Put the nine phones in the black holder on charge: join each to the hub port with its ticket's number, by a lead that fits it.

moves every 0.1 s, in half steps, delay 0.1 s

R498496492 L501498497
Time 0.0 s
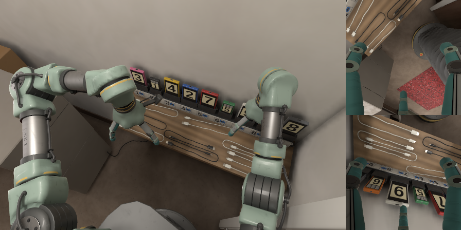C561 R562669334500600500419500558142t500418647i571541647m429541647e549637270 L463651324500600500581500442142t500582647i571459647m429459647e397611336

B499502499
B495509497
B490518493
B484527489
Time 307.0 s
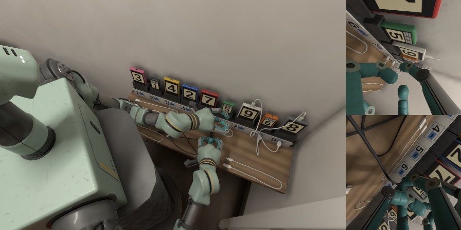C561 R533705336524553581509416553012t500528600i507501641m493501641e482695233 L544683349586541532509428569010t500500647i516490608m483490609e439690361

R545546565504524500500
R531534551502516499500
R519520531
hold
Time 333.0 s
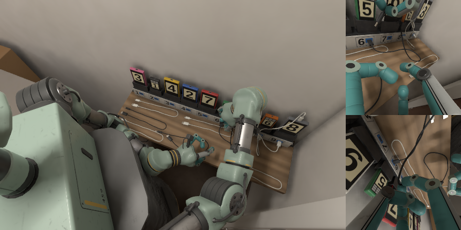C561 R546684345493597523404500471013t500528600i507500640m492501640e526639266 L531698322589534532546426451010t500500646i516490608m483490609e427694346

R596436445507470468500 L602454504505498496500
R598434446508468465500 L611450504505498496500
R596438449508468465500 L614448505505498496500
R585446464508468465500 L614448505505498496500
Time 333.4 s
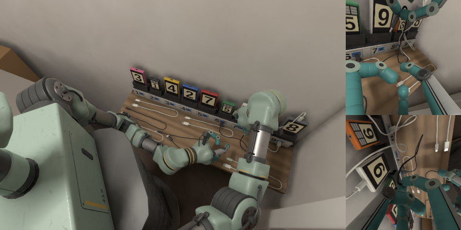C561 R562674337506596526412517456013t500528600i507500640m492501640e532635258 L548692323589531534545426450010t500500646i516490608m483490609e443690343

R575456480508468465500 L610448507505498497500
R560468500508468465500 L603452506505498497500
R551476513507468463500 L594454506
R544484523507468463500 L572464503503500496500
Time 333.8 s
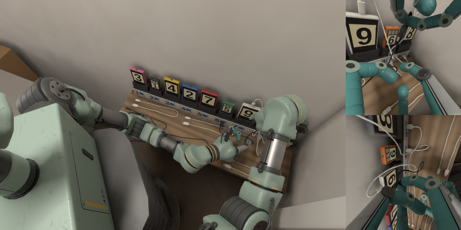C561 R575668335518593533426535442013t500528600i507500640m492501640e534634255 L566684324589528536544427448010t500500646i516490608m483490609e458683341

R541488529508468465500 L551472504
R539496535508472470500 L527484500
R534504539506476475500
R526512536503484483500
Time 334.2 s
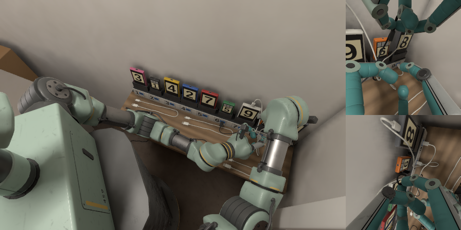C561 R583666340528587540445549433012t500528600i507500640m492501640e534634256 L574680325589527536543427448010t500500646i516490608m483490609e464680340

R519514531
R510510520502496495500
hold
hold
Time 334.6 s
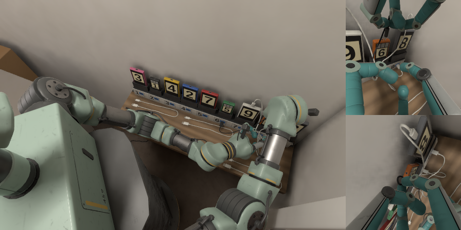C561 R586669345531585543452553430013t500528600i507500640m492501640e532633260 L575680325589527536543426448010t500500646i516490608m483490609e464680340

hold
hold
R500496504 L487496504500498500500
R503498512501500497500 L475496512496496502500
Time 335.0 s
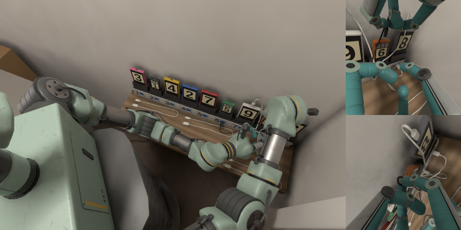C561 R586669345531585543452553430012t500528600i507500640m492501640e532633260 L574680325589527536543426448010t500500646i516490608m483490609e464680341

R506500517 L450494522493492503500
R506504517500500496500 L430494534489490505500
R505506511 L419498544487488506500
R501506506 L421506552486486507500
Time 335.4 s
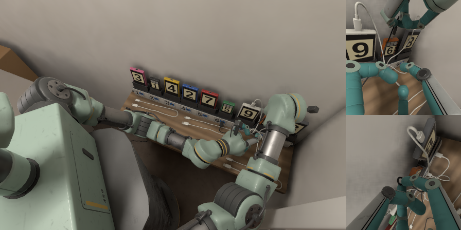C561 R588670348533584543453554430013t500528600i507500640m492501640e531632263 L565680329587531539547425454010t500500646i516490608m483490609e457684342

L446522559484484508500
L476538565483484506500
L506550568483484506500
L524556564486486507500
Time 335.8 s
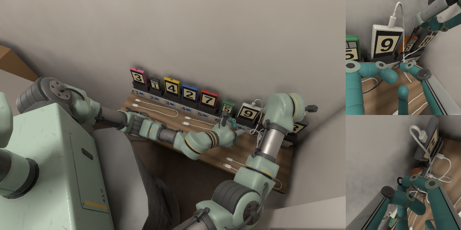C561 R588671348533584543453554430013t500528600i507500640m492501640e531632264 L559685340582538543554423465010t500500646i516490608m483490609e451686344

L527548551489490505500
L522536536491492504500
L512518521
hold
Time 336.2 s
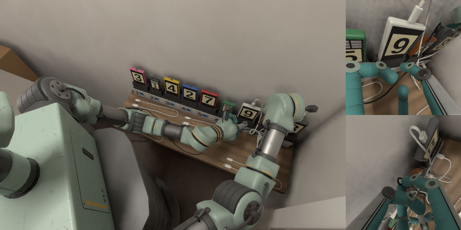C561 R588671349533584543453554430013t500528600i507500640m492501640e531632264 L563693347579543545557423472010t500500646i516490608m483490609e453685346

L501500502
hold
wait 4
R496496495
hold
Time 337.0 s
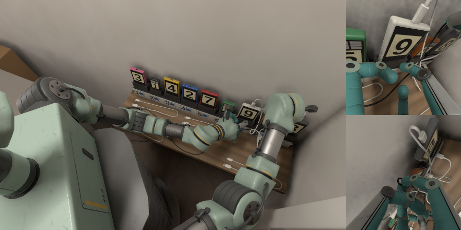C561 R588671349533584543453554430012t500528600i507500640m492501640e531632264 L563693348578543545558423473010t500500646i516490608m483490609e454684346

R496496495
hold
hold
R496498497
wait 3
R496498497
R496500497
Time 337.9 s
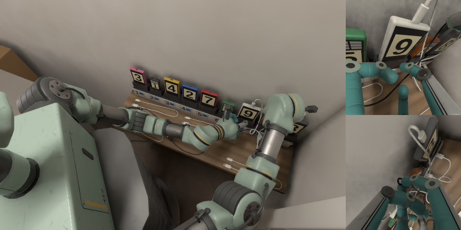C561 R588671348533584543453554430013t500528600i507500640m492501640e531632264 L563693347578543545558423473010t500500646i516490608m483490609e454685346

R497502495
R497504495
R497506495
R496508497
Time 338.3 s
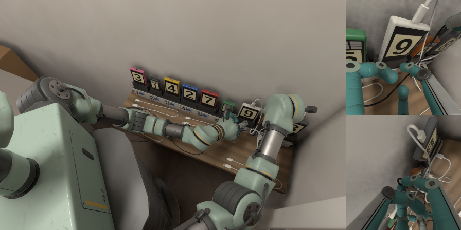C561 R588672348533584543453554430013t500528600i507500640m492501640e531633263 L563693347578543545558423473010t500500646i516490608m483490609e454685346

R496508497
R496510495
R496510497
R498510496
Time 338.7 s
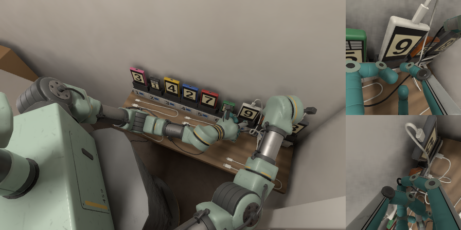C561 R588673348533584544453555431013t500528600i507499639m492500640e531633263 L563693347578543545558423473010t500500646i516490608m483490609e454684346

Rt500500501 L499498498
Rt500500502i490501496m511501496
Rt500500501
Rt500499498m510502496
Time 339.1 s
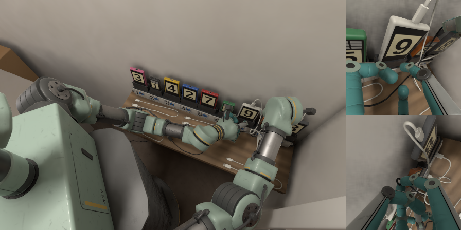C561 R588673348533584544453555431013t500528602i507498639m492499639e531633263 L563693347578543545558423473010t500500646i516490608m483490609e454684346

hold
hold
R496506497
R496508497
R496512497
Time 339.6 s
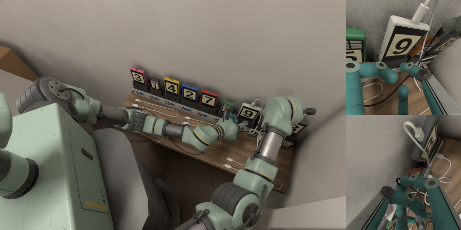C561 R588673348533584544453555431012t500527599i507498639m492499639e531633263 L563693347578543545558423473010t500500646i516490608m483490609e454684346

R498518496
R498520496
R498524496
R498526496
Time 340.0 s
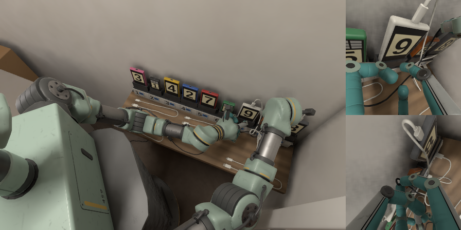C561 R588674348534583544454555431013t500527600i507497638m492497638e530634263 L563693347578543545558423473010t500500646i516490608m483490609e454684346

R499528498
R497526499
hold
R497516499t500500499
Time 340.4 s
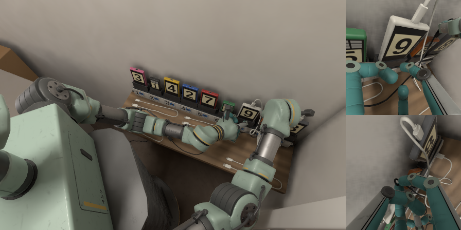C561 R588676348534583544454556431014t500527599i507494637m492495637e530634264 L563693347578543545558423473010t500500646i516490608m483490609e454684346

R499508498
R499500498t500501501
R499496498
R499494498t500501502
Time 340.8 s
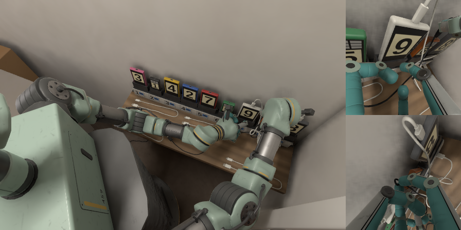C561 R588675348533583544453555431014t500528600i507496638m492496638e530634264 L563693347578543545558423473010t500500646i516490608m483490609e454684346

R499494498t500500502
R499496498
hold
hold
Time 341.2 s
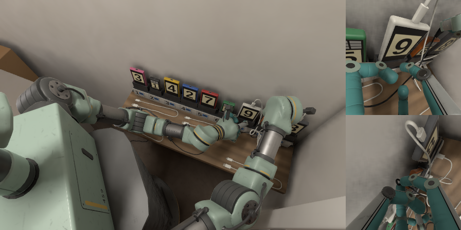C561 R589674349533584543453555430013t500528602i507498639m492499640e530633264 L563693347578543545558423473010t500500646i516490608m483490609e454684346

R496500497
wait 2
R496502497
R496504495
R496510495
R495514494
R495520494
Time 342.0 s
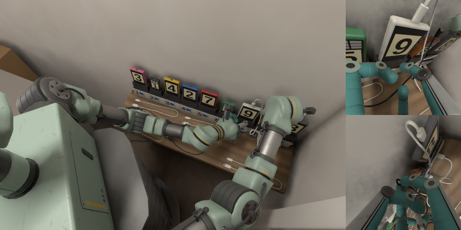C561 R588674349533584544453555431013t500528602i507498639m492499640e530633264 L563693347578543545558423473010t500500646i516490608m483490609e454684346

R496524491
R496528491
R496532491t500500497
R497534493
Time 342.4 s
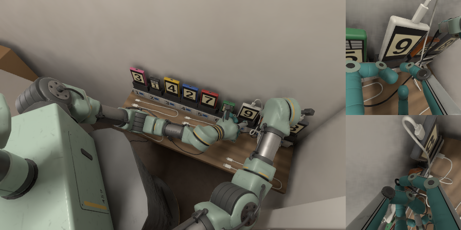C561 R588675348534583544454555431014t500528602i507495637m492495638e530635263 L563693347578543545558423473010t500500646i516490608m483490609e454684346

R498534492t500500499
R499528494
R497522495t500500501
R498514496t500500502
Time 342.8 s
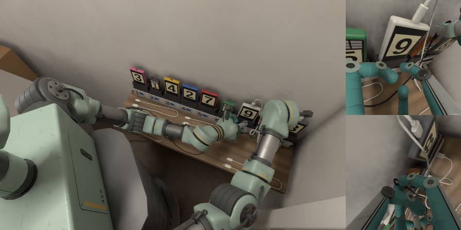C561 R588677348534583544454556431016t500528600i507493636m492493636e530636263 L563693347578543545558423473010t500500646i516490608m483490609e454684346

R499504498
R500496500
R500488500
R498488501t500499497
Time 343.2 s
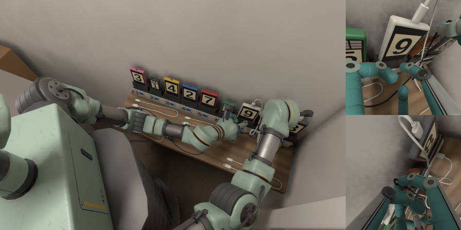C561 R588676348533583544453555431014t500528602i507495638m492495638e530634264 L563693347578543545558423473010t500500646i516490608m483490609e454684346

R497488499i490503496m511504496
Rt500500498i489501495m511502495
hold
Rt500500501i488499494m512500494
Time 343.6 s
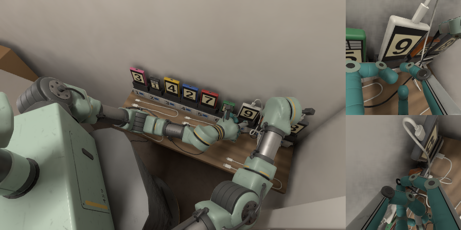C561 R588675348533584543453554430012t500528599i507499639m492499639e530634264 L563693347578543545558423473010t500500646i516490608m483490609e454685346

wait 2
Rt500501502i506504500m494503499
Rt500501501i506503499
Rt500500498m494503499
Ri509506503m492506503
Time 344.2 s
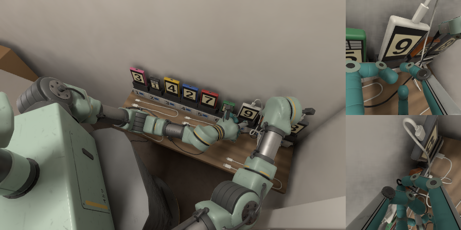C561 R588675348533584543453554430018t500528601i511501639m488501638e530634264 L563693347578543545558423473010t500500646i516490608m483490609e454685346

Ri508508505m494507505
Ri503506504m498505504
Rt500500501i500503503m501503503
Ri499502502m501502502
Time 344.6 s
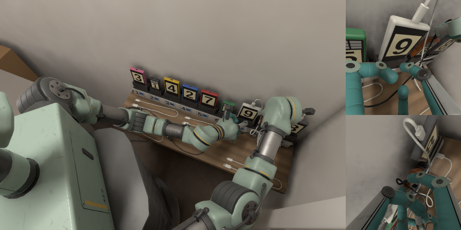C561 R588675348533584543453554430028t500528599i517509643m483508643e530634264 L563693347578543545558423473010t500500646i516490608m483490609e454685346

Rt500500502i500501503m500502503
Ri501501503m498502503
Rt500501502m499501502
Rt500501502
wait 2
R495496494 L494498487500504500500
R495494489502500499500 L490502474499510503500
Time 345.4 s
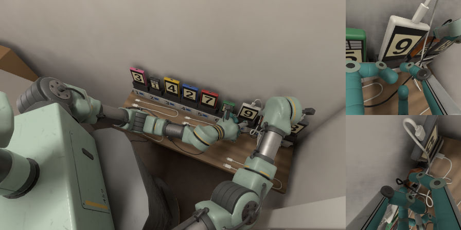C561 R588675348533584543453554430031t500529602i518510647m482510647e530634264 L563693347579543544558423473010t500500646i516490608m483490609e453685346

R491492482508500498500 L485506450495518504500
R488488475517500494500 L479510428493526508500
R482484467527502491500 L473512407489534510500
R476480465532504489500 L468516393490540511500e485508501
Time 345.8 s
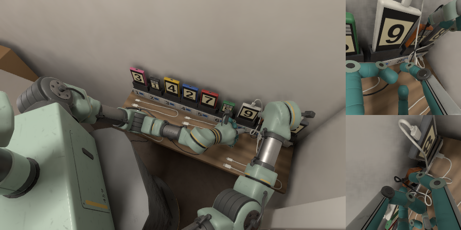C561 R587673346535580549454561435031t500529602i518510647m482510647e532639256 L561695337582547533557424468010t500500646i516490608m483490609e451686347

R466472472533512495500 L466516388488542512500
R456462481529518504500 L465518386488542512500
R445452496523526516500 L465518386488544512500
R437448504518532523500 L465518386489544514500
